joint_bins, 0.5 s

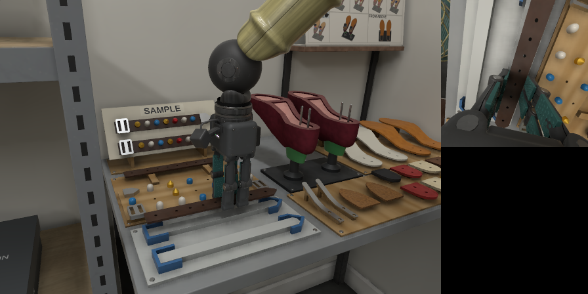R joints 131 8 29 100 -41 -44 139, 746 -39 40, 1 0 -100, 100 -4 1, 29. Torso joints 524. Camera 291 218 325, 83 -43 -35, -45 -89 2

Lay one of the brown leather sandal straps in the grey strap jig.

143 124 124 164 124 150 146 0 128
